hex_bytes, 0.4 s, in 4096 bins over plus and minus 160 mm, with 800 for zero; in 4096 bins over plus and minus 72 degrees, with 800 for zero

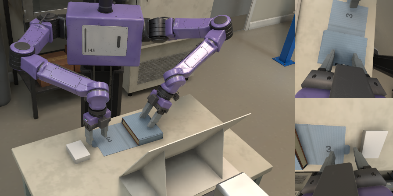R -101 975 1068, 0 100 0, -74 0 -68, 60. L 95 960 1177, -44 87 -24, -48 0 88, 56. Camera 1010, 6 58 81, 100 -10 0

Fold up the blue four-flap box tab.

7F27D98DE8567F886D5BA800800800800800800677
